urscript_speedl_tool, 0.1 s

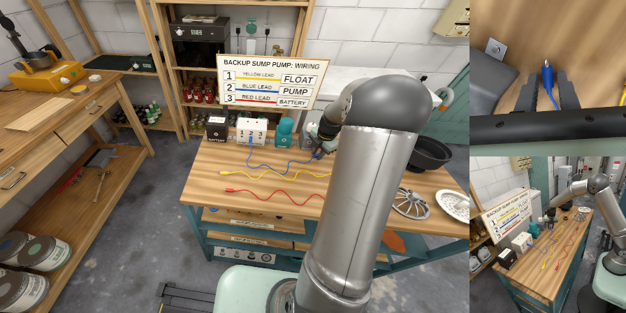R 354 565 527, 9 99 10, 44 5 -90, 24. Base. Camera 581, 0 74 67, 100 0 0

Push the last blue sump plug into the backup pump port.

speedl(in_tool([0.000, 0.000, 0.000, 0.02, -0.04, 0.00]), a=5)
rq_move(255)
set_base([0.000, 0.000, 0.00])
